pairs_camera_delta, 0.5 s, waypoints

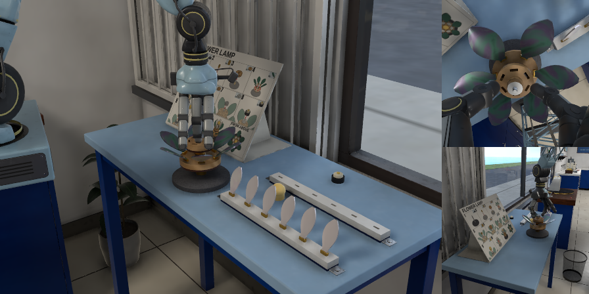R -56 -45 1340, 2 92 40, -3 40 -92, 51, tips 0 -38 176, 30 121 159, 0 36 178, -30 121 161. Base. Camera 640, -3 -92 -40

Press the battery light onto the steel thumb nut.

position x=+21 y=-27 z=-8 rotation rx=-0.2 ry=-3.2 rz=-0.9 grip=+1 thumb thumb_x=+0 thumb_y=+0 thumb_z=+0 index index_x=+0 index_y=+2 index_z=-2 middle middle_x=+0 middle_y=+1 middle_z=+0 ring ring_x=+0 ring_y=+5 ring_z=-5 | base forward=+0 left=+0 turn_left=+0.0
